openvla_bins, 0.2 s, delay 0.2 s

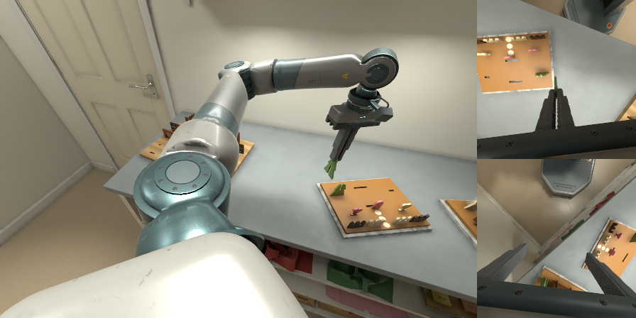R 519 161 271, 0 73 68, -36 -64 68, 128. L 303 -9 603, 0 73 68, -99 11 -13, 5. Base. Head 69 43. Camera 604, 0 -73 -68

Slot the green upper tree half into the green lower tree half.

128 128 128 128 128 128 255 132 135 132 128 128 129 0 128 128 128 128 128
